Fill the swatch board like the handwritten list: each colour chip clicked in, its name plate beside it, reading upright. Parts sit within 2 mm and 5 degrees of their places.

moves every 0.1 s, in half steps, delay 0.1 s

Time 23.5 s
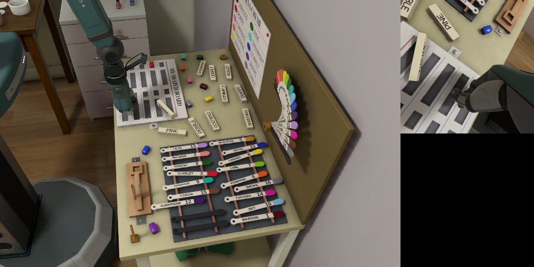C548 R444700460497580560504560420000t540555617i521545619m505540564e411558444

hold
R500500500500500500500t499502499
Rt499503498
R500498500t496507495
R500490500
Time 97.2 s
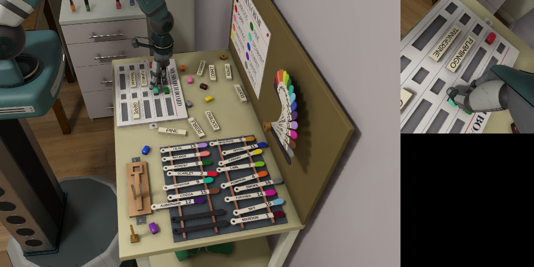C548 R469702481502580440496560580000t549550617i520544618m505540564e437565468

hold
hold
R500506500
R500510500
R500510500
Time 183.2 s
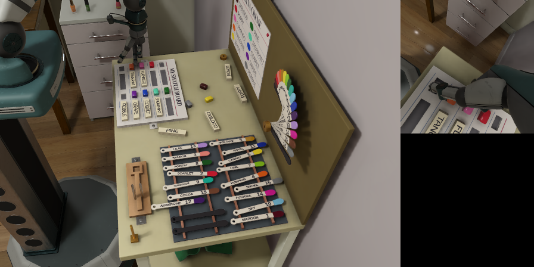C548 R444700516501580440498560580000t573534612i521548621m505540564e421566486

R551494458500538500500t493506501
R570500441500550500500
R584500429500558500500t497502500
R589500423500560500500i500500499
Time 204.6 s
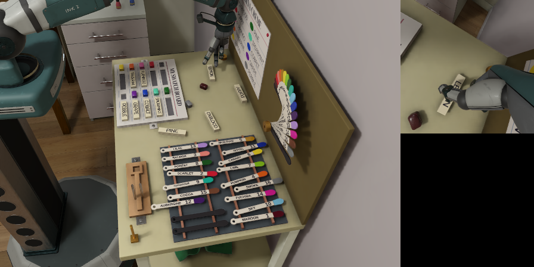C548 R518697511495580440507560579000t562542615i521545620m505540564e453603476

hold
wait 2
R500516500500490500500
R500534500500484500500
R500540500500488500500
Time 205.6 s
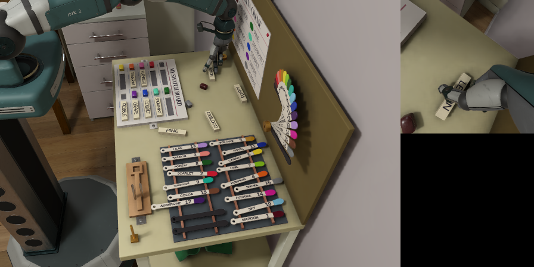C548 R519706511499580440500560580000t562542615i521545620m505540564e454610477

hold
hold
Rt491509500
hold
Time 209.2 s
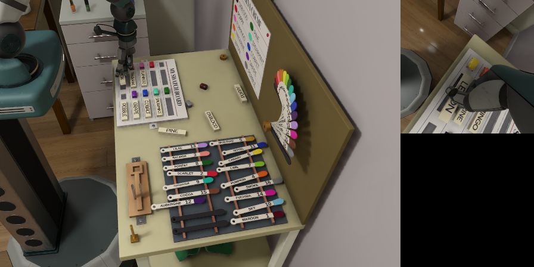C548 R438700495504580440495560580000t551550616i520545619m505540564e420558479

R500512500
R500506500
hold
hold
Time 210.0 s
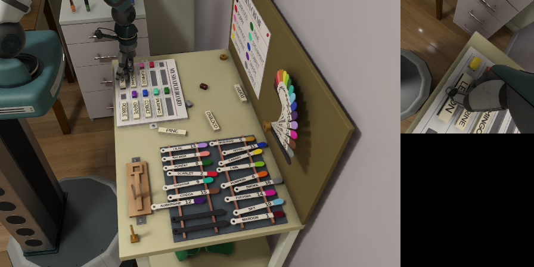C548 R438703496502580440497560580000t551550616i520545619m505540564e421561480

R500508497
R500508497
hold
R497504498
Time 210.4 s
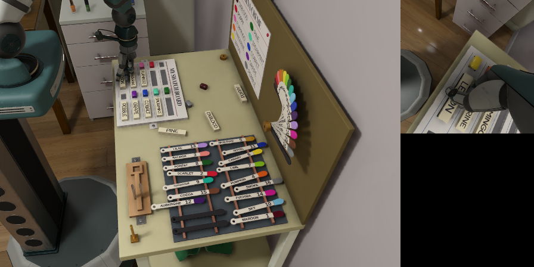C548 R438704496502580440497560580000t551549616i520543618m505540564e422562481

R497504495
hold
R500502497
R502500501
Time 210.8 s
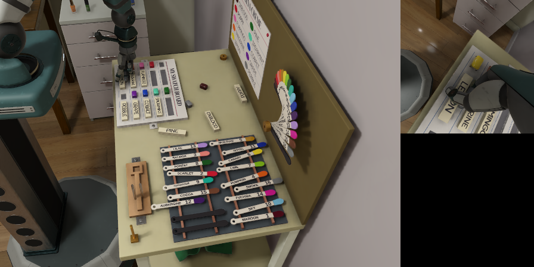C548 R437704495502580440497560580000t551549616i520544618m505540564e422562481

hold
hold
hold
Rt505489502i500501500
Rt503489503i500500499
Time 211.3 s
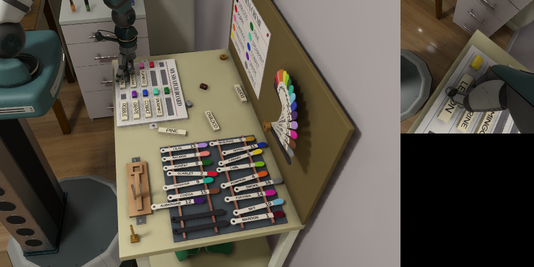C548 R437704495502580440497560580000t551549616i520544618m505540564e422562481

Rt502489503i500500501
Rt504489501i500500501
Rt506491500
Rt506494499
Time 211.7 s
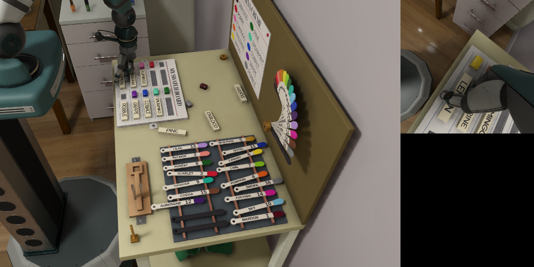C548 R438704495502580440497560580000t556535619i520544619m505540564e422562481

Rt507498498
Rt508500497
Rt508501496
Rt508501496
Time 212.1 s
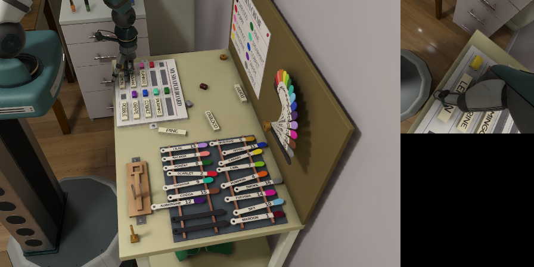C548 R438704495502580440497560580000t564531617i520544619m505540564e422562481

Rt507501496
Rt507501496
hold
R503498500t502500499
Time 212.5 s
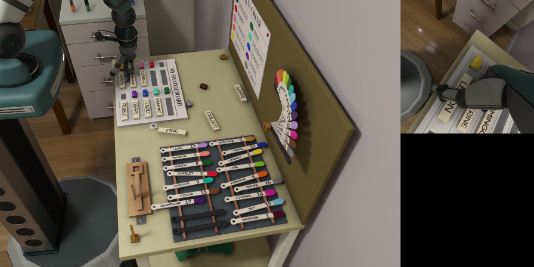C548 R438704495502580440497560580000t575532611i520544619m505540564e422562481

R504496501
R504488501t499501501
R503480500t494505502
R507470498500496500500t491507503
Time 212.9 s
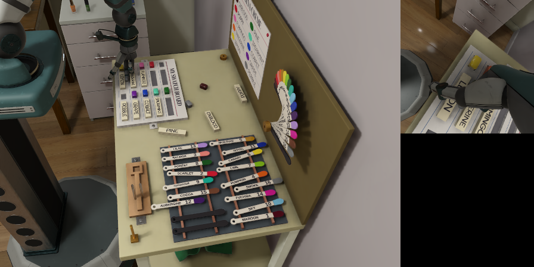C548 R438703496502580440497560580000t576532611i520544619m505540564e422561480

R519468495500490500500t491507502
R543476488500480500500t493505501
R569488480500470500500t496503501
R587496474500466500500
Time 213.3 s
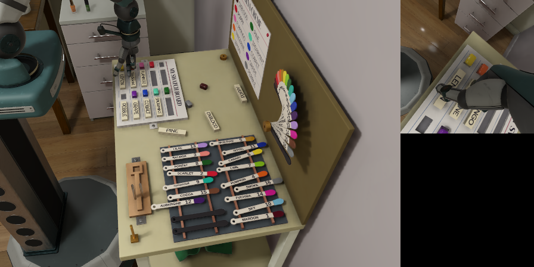C548 R445697494509580441489560579000t564541614i520544619m505540564e423558475

R598500470500466500500t499501500
R602500468500470500500t499501500
R603500467500474500500
R606500466500484500500
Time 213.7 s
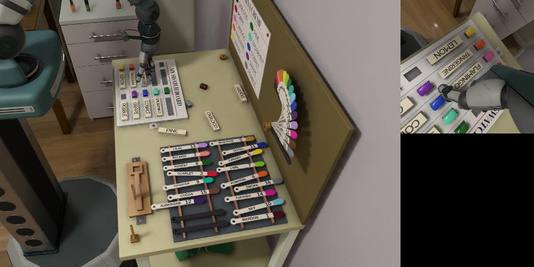C548 R463697488521580443473560575000t563542614i520544619m505540564e430561471

R604500465
R598500466500498500500
R589498468
R566498478
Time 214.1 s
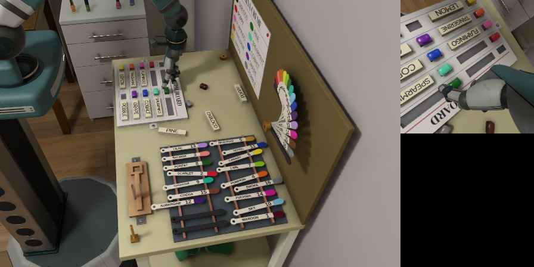C548 R487697480524580445467560573000t563542615i520544619m505540564e442568464

R541500487
R519500495
hold
hold
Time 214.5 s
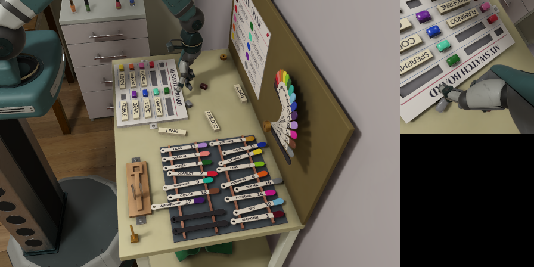C548 R495697478524580445467560573000t563542615i520544619m505540564e444570463

hold
Ri501516506
hold
Ri501514505
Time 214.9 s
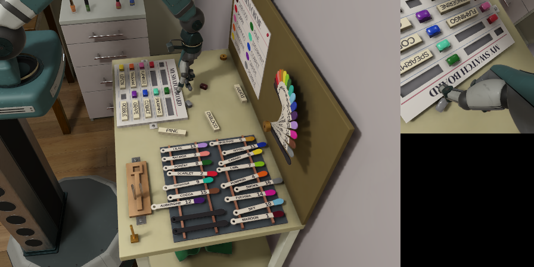C548 R495697478525580445467560573000t563542615i521556624m505540564e444570463

Ri500506502
hold
hold
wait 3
R497500488
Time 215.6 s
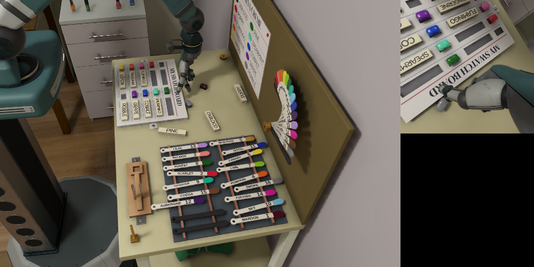C548 R495697478525580445467560573000t563542615i521562626m505540564e444570463

R491500473
R488500457
R486500450
R486498453
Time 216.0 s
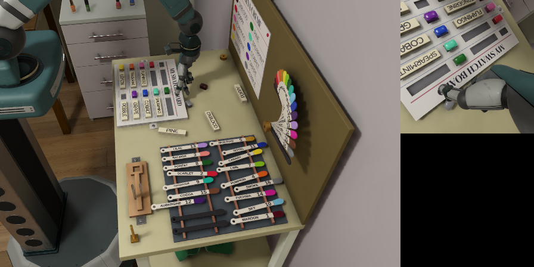C548 R493697471525580445467560573000t563542615i521562626m505540564e444567459

R489502466
R494512482
R499522494
R500522500
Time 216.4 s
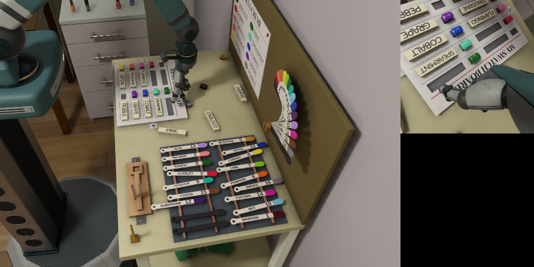C548 R491698465525580445467560573000t563542615i521562626m505540564e444567457

R500516500
R505508504
R511502506
R517500511i500502500
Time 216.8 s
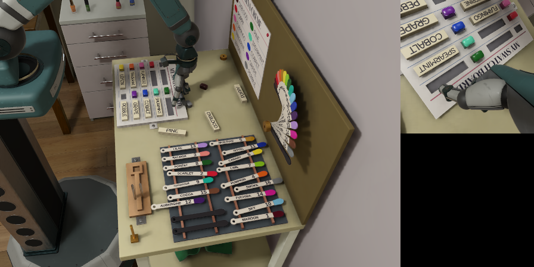C548 R492701466525580445467560573000t563542615i521561625m505540564e446569457

R522500515
R523500516i500501500
R524500514
R520500510i500499500
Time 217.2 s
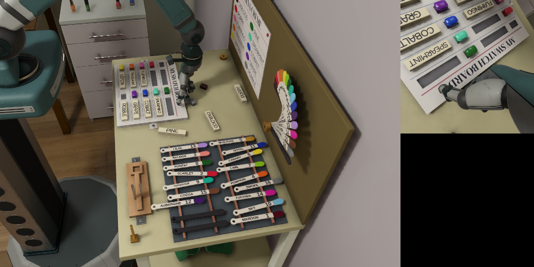C548 R497701468524580445467560573000t563542615i521563625m505540564e447572459

R514500508
R508500506
hold
hold
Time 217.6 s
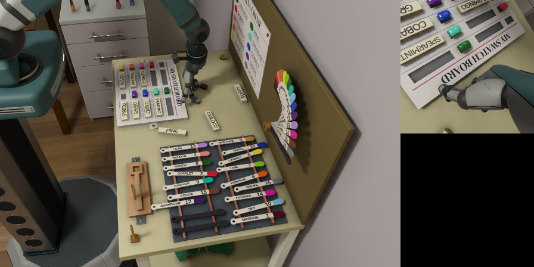C548 R499701470524580445467560573000t563542615i521562625m505540564e448573459

hold
R497494498
R495490496
R497484498
R500484500
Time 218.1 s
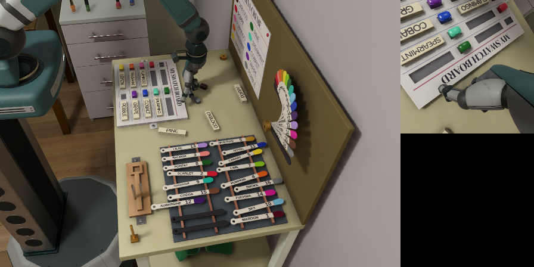C548 R499700470525580445467560573000t563542615i521562625m505540564e447571459

R504484511
R507486523
R510492539500498500500
R514498550
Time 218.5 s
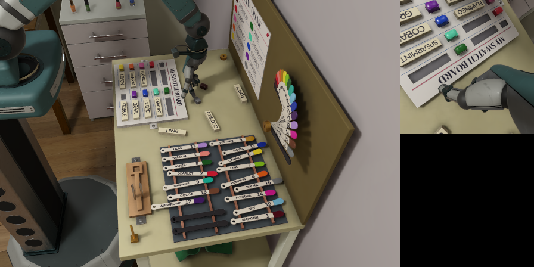C548 R499697472525580445467560573000t563542615i521562625m505540564e446571459

R514500550500498500500
R512500540500498500500
R507500521
hold
